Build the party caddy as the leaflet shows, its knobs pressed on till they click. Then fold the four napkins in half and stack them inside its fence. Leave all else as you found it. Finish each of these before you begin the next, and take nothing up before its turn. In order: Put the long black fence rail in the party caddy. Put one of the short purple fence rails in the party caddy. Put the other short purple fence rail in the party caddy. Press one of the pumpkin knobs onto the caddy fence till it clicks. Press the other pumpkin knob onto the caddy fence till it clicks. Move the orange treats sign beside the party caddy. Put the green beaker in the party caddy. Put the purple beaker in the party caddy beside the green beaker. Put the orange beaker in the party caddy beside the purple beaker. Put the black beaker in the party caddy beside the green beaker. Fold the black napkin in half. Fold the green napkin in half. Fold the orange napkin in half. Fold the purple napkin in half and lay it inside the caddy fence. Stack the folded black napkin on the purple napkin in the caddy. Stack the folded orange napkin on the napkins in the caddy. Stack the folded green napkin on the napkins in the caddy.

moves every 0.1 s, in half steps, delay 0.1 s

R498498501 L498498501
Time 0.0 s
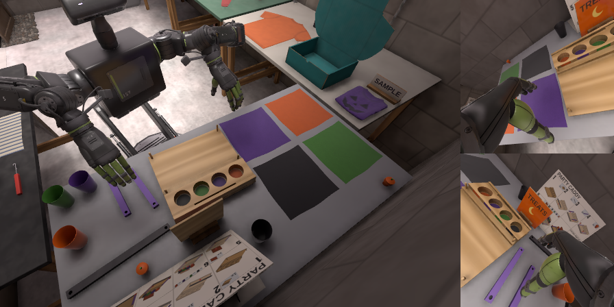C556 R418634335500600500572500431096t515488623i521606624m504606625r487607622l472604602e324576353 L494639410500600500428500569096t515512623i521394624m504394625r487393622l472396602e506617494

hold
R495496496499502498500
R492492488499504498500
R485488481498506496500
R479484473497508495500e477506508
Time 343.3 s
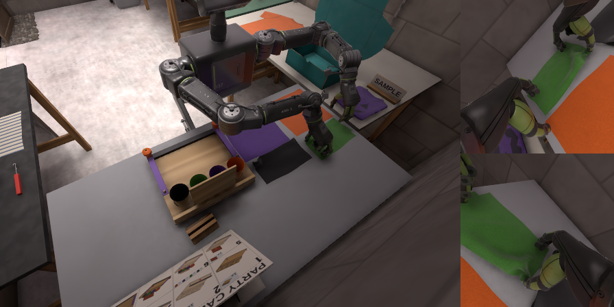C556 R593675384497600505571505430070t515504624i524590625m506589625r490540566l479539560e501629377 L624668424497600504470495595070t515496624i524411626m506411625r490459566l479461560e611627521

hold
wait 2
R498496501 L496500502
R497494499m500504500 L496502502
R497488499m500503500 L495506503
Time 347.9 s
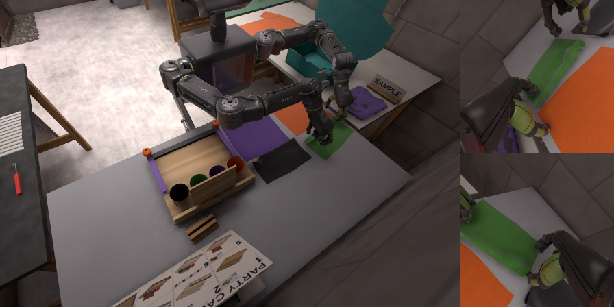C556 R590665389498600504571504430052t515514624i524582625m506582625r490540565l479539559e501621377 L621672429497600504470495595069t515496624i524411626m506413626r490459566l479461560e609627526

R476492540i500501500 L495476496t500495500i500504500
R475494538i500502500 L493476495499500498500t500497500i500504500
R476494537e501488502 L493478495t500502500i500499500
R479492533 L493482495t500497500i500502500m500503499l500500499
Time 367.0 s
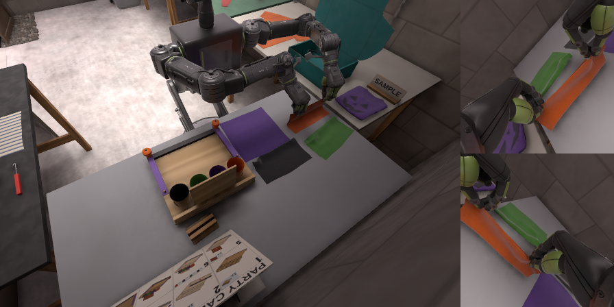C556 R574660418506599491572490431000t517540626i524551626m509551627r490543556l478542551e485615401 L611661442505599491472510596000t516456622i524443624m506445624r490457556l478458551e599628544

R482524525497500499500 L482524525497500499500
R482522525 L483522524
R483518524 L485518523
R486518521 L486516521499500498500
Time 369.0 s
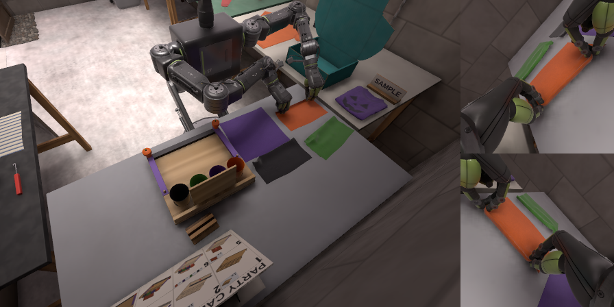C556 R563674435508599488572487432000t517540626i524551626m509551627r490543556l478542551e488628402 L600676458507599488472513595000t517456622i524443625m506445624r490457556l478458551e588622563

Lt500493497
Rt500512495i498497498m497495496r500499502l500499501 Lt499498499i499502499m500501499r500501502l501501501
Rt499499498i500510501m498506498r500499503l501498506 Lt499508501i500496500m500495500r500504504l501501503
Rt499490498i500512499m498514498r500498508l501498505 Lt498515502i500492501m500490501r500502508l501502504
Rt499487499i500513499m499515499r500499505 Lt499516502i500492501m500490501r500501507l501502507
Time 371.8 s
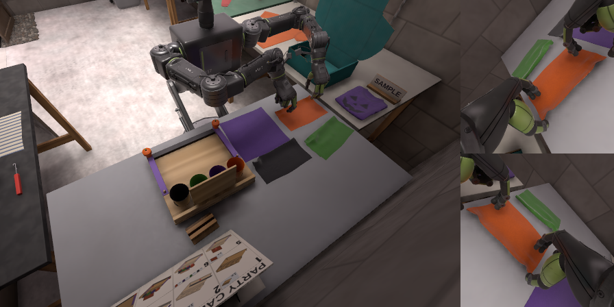C556 R563666435497600504571505430054t515512624i524581625m507582625r490541566l479539560e487620402 L600667458497600504471496595054t515488624i524418625m506418625r490460566l479461559e593624556

hold
R498502501 L497502499
R498508501 L497508499502500499500
R496516502502502499500 L496516502
R494522501 L495522503
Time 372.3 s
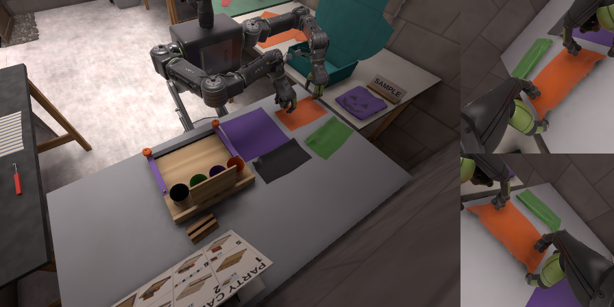C556 R563667435497600504571505430054t515512624i524581625m507582625r490541566l479539560e487620402 L600668458497600504471495595054t515488624i524418625m506418625r490460566l479461559e593624555

R494522501 L495524503
R495520503 L496522502501498497500
R496518502 L498518501
R498514501 L497514499
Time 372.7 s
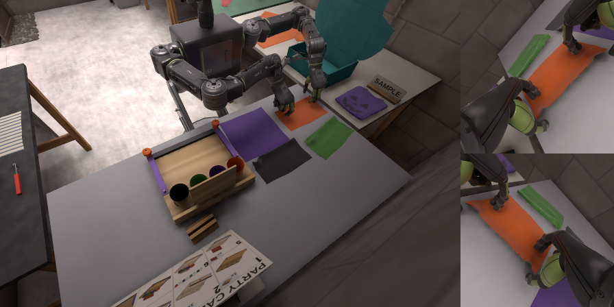C556 R563672436497600505571505429054t515512624i524581625m507582625r490541566l479539560e487623401 L600674459498600505470495595054t515488624i524418625m506418625r490460566l479461559e593624556

R497508499 L497508499
R497504499 L500504500
hold
R498500501
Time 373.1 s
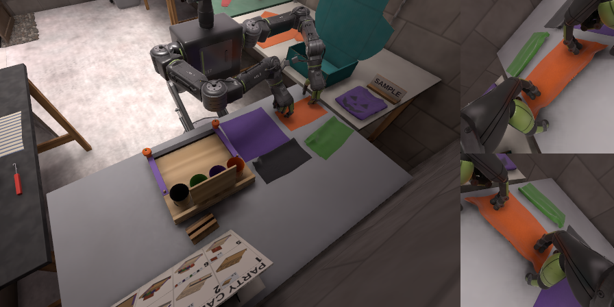C556 R563674435497600505571505429054t515512624i524581625m507582625r490541566l479539560e486625401 L600676459498600505470495595054t515488624i524418625m506418625r490460566l479461559e593625556

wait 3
L497498499
L497500499
R498500501
L498500501
R497500499 L498500501
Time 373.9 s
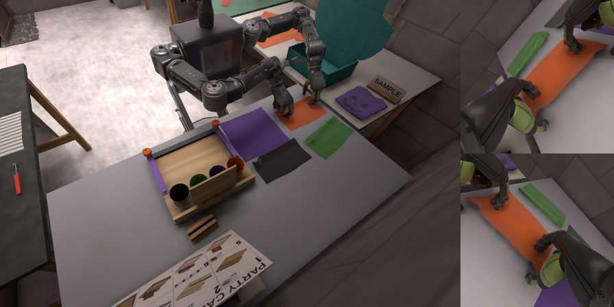C556 R563675436497600505571505429054t515512624i524581625m507582625r490541566l479539560e487625401 L600676459498600505470495595054t515488624i524418625m506418625r490460566l479461559e593625556

R497500499 L496500502
R495500503 L496500505
R495500507 L495502507
R493500508 L493500508
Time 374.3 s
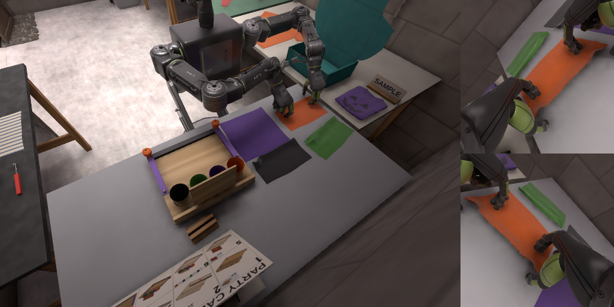C556 R562675436497600505571505429054t515512624i524581625m507582625r490541566l479539560e487625401 L600676459498600505470495595055t515488624i524418625m506418625r490460566l479461559e593624556

R493502508 L491500509
R493500508 L491500509
R493500508 L493500508
R493500508 L493500508i500502500
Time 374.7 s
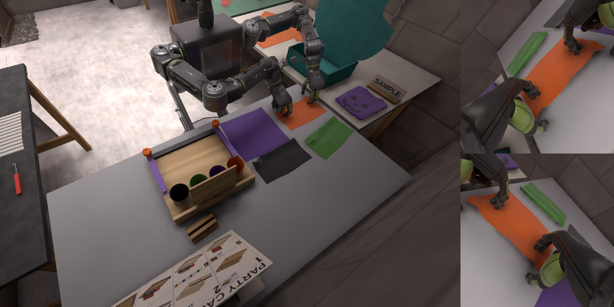C556 R561675437497600504571505429055t515512624i524581625m507582625r490541566l479539560e487626401 L599677461498600504470495595055t515488624i524417625m506418625r490460566l479461559e592624558

R493500508 L493500508
hold
R496500502
Li500503500
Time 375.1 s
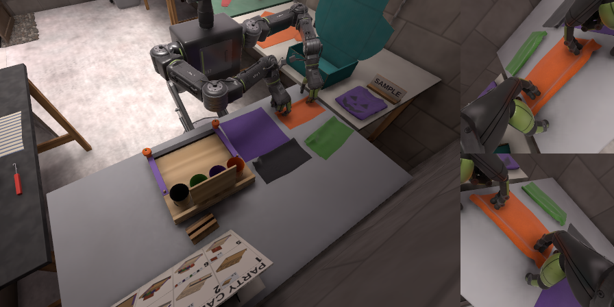C556 R561675439497600504571505429055t515512624i524581625m507583625r490541566l479539560e487626402 L598677462498600504470495595055t515488624i524417625m506418625r490460566l479461559e591623559

hold
Rm499498501
R497494499 L497496499
R499488498 L497488499
R500478496m500499500 L498478496
R498468492m501501499 L498468492500502500500i500499500
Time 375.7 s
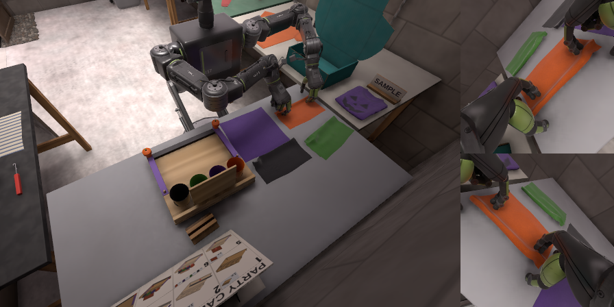C556 R561674439497600505571505430054t515512624i524581625m506581626r490541566l479539560e487625402 L598675462498600505470495595054t515488624i524420625m506418625r490460566l479461559e591623559

R491462487 L490462485
R480462479500502500500e481466485 L480460479500502500500i500498500
R461466468500504500500e467454476 L463466467500504500500
R446470461500504500500e454460468 L447472458500506500500
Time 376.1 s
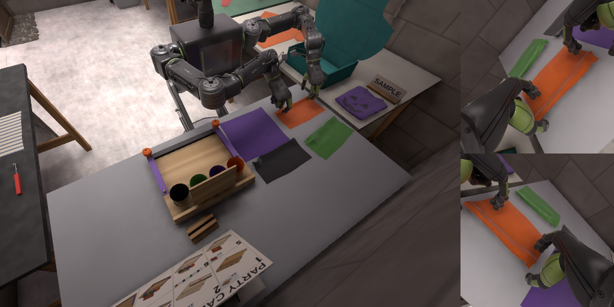C556 R558667435497600505570505429055t515512624i524581625m507582625r490541566l479539560e485621400 L595668459498600505471495596055t515488624i524419625m506418625r490460566l479461559e593624556

R438478454500504500500 L437480452501506502500
R433484449 L434486446501504502500
R431492446500502500500 L434494442
R431498446 L434498442500502500500
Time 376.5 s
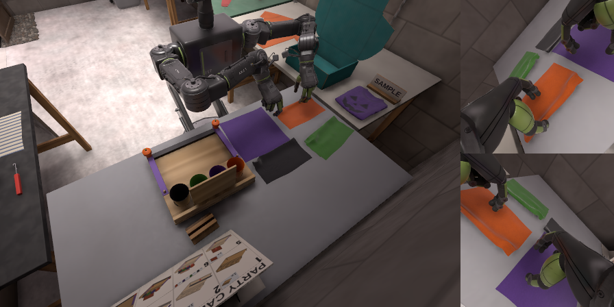C556 R544662425498600504568505427055t515512624i524581625m507582625r490541566l479539560e472615391 L582664448497600505475494597055t515488624i524418625m506418625r490460566l479461559e599628543

R431502446 L434502442
R430504444501500502500e416504469 L432504443e513514403
R429504442e412506474 L431504441
R430504444e412520478 L433502440
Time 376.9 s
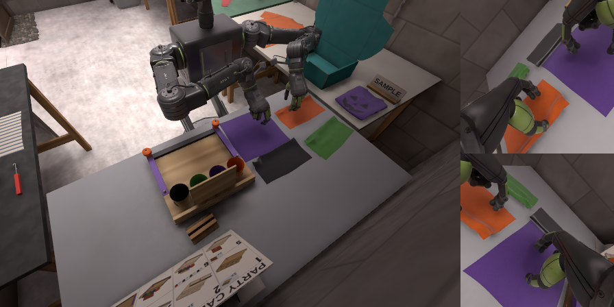C556 R530663413498600505568505427055t515512624i524581625m507582625r490541566l479539560e455617383 L568665435497600505475494597055t515488624i524418625m506418625r490460566l479461559e603633522

R434506446 L437504443
R441508452 L442508449
R450512461 L450514461
R459518469 L461518468
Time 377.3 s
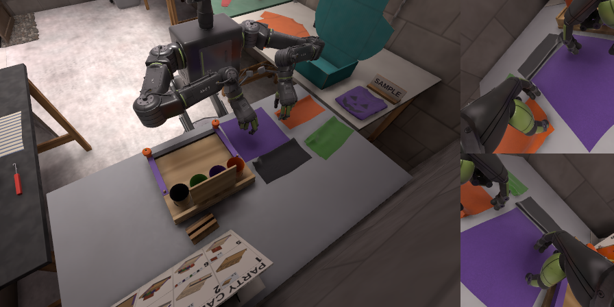C556 R517665401498600505568505427055t515512624i524581625m507582625r490541566l479539560e436621379 L555667423497600506476494597055t515488624i524418625m506418625r490460566l479461559e602635501

R469524475 L469522475
R476524481 L476524479
R483524489 L484522486
R487520493 L489518492
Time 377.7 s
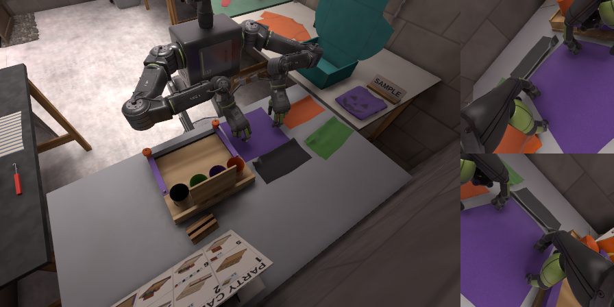C556 R511670396498600505568505427055t515512624i524581625m507582625r490541566l479539560e426625379 L549672418497600506475494597055t515488624i524418625m506418625r490460566l479461559e599639491

R494516497 L494516497
R497512499 L497514499
R498508501 L499508503
R499504503 L499504503
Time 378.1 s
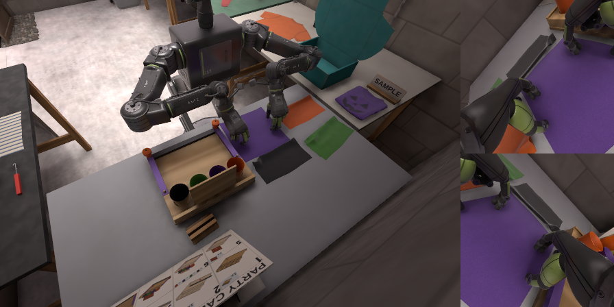C556 R509674395498600505568505427055t515512624i524581625m507582625r490541566l479539560e423627379 L548676417497600505476494597055t515488624i524418625m506418625r490460566l479461559e598641490

hold
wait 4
R501498502
hold
hold
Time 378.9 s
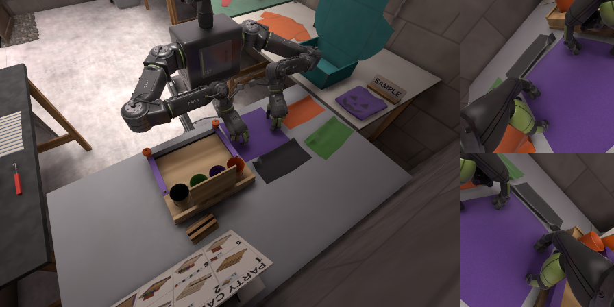C556 R510675395498600505568505427055t515512624i524581625m507582625r490541566l479539560e423628379 L548676417497600505476494597055t515488624i524418625m506418625r490460566l479461559e598641490

hold
R498500501
L498500501
R499500503
R499500503 L499502503
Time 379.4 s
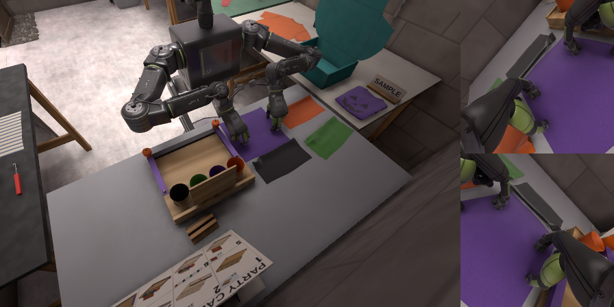C556 R510675395498600505568505427055t515512624i524581625m507582625r490541566l479539560e423628379 L548676417497600505476494597055t515488624i523418625m506418625r490460566l479461559e598642490

R499502503
hold
R497500504 Lm501500501
R497500506 L497500506
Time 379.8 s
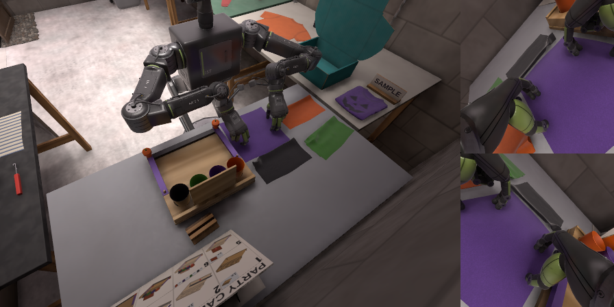C556 R510675395498600505568505427055t515512624i524581625m507582625r490541566l479539560e424628379 L548676417497600505476495597055t515488624i523418625m506418625r490460566l479461559e598642491

R494500510 L494500510
R494500510m500499501 L493502513
R494500510 L493502513
R493500513m499497500 L493500513m500502500
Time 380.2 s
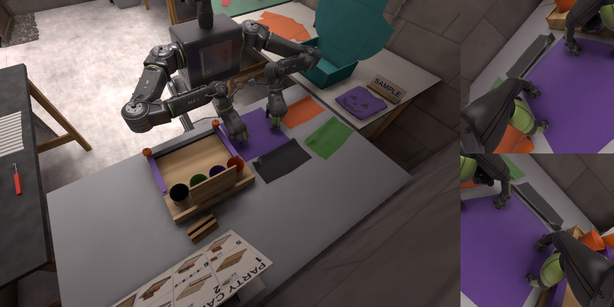C556 R509675397498600504568505427056t515512624i524581625m507584625r490541566l479539560e423628379 L547676418497600504475495597056t515488624i524418625m507416626r490460566l479461559e599642491

R493502513m499496500 L493500513m500503500
R493500513m500495500 L493500513
R492500511 L493500513m500504499
R492500511m500495500 L492500511
